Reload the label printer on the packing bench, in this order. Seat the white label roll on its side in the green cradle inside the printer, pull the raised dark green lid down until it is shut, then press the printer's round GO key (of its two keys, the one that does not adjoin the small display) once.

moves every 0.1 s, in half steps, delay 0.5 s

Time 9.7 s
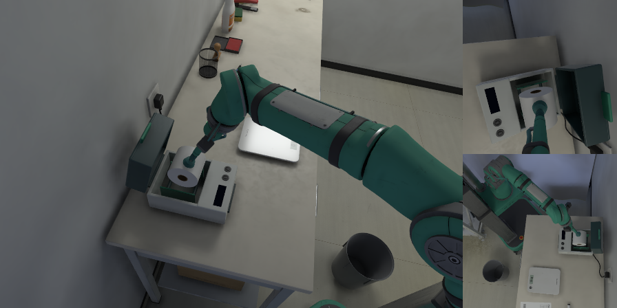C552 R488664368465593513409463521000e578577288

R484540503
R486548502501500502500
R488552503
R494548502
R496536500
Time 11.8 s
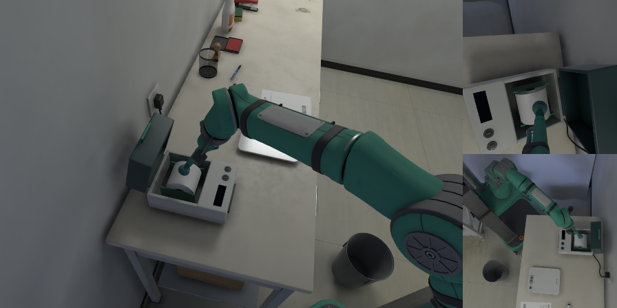C552 R484675369464592514409462519040e576580289

R421444514500496515500
R415470514499498513500
R415494514501500513500
R429522511
R447542509
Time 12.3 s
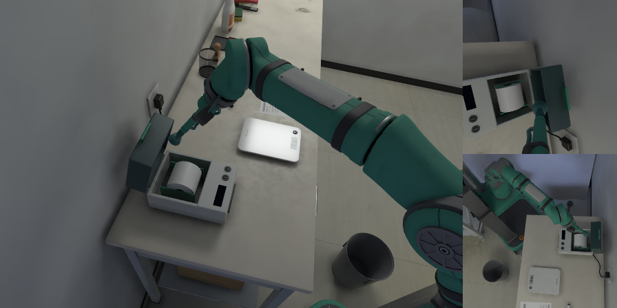C552 R477646374451586513416449517040e577579290

R470544506502500504500
R487534501
R499514498
hold
hold
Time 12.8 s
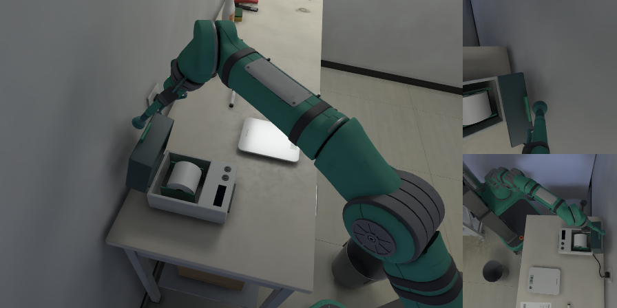C552 R455641378442581512421441516040e565594299

hold
hold
hold
hold
hold
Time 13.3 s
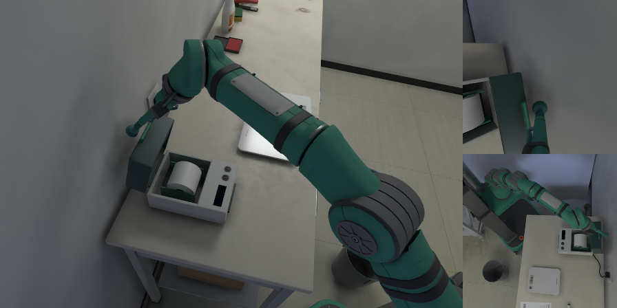C552 R451649379441580513422440516040e563597300

R519498494499500498500
R539498490498500494500
R550496490499500492500
R558504488497500488500
R574512484497500484500
R585520481495500478500
R587532480494500476500
R584546482497500477500
